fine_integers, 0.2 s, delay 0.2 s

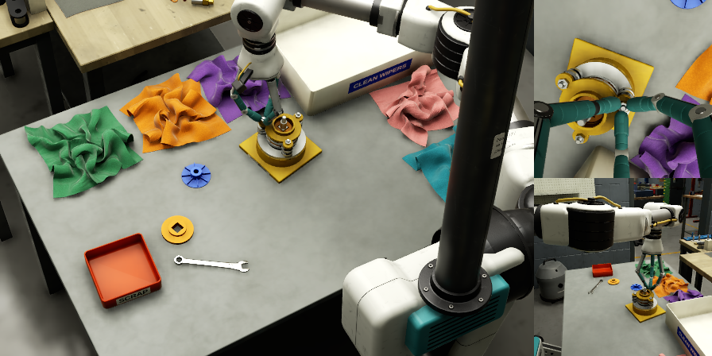R 671 -78 90, -7 -7 -100, 99 9 -7, 7, tips 0 -9 199, 8 7 199, -9 3 199. Base. Camera -283 482 1468, 49 -30 -82, -45 -89 6
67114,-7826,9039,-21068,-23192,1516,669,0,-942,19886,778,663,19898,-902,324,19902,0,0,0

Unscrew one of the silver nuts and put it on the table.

67132,-7778,9120,-19897,-24158,1488,0,0,-311,19703,114,6,19645,-42,34,19592,0,8,1
